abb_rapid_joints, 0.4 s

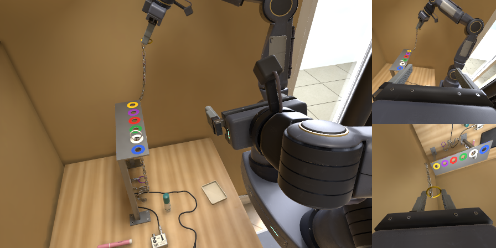R joints 27 -5 2 68 -13 79 -10, 388 -499 1347, 46 -17 -87, 36 93 1, 38. L joints -19 -1 -1 96 52 83 101, 315 15 1381, -17 -93 -33, -98 14 12, 110. Torso joints 578. Base. Camera 525 344 1645, -23 -75 -63, -95 32 -4
T_ROB_R: MoveAbsJ [26.9,-5.3,2.2,68.5,-13.1,78.5,-10.1], vmax, fine, tool0;
T_ROB_R: g_MoveTo 38.4;
T_ROB_L: MoveAbsJ [-18.6,-0.9,-1.2,95.6,51.6,83.3,100.9], vmax, fine, tool0;
T_ROB_L: g_MoveTo 110.0;
Set_torso [578.1];
Set_base [0.0,0.0,0.0];

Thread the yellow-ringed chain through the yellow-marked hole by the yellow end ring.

T_ROB_R: MoveAbsJ [25.6,5.9,2.6,45.0,-7.4,91.9,-24.5], vmax, fine, tool0;
T_ROB_R: g_MoveTo 0.4;
